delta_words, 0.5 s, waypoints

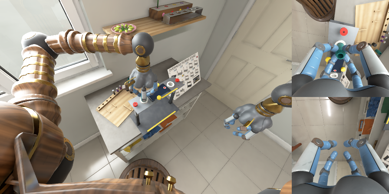R 480 560 222, 0 100 0, 19 0 98, 38, tips 0 -29 179, 28 0 179, 0 29 178, -28 0 179. L -13 471 383, 0 100 0, -100 0 -4, 24, tips 0 22 176, 22 0 175, 0 -22 175, -22 0 176. Base. Camera 809, 0 79 61, 100 0 0

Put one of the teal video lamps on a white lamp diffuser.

R right 0 open 1t500500500i501500500m500499499r501500500 L down 12 close 15t500479486i468502478m501530480r533499476 B500500500
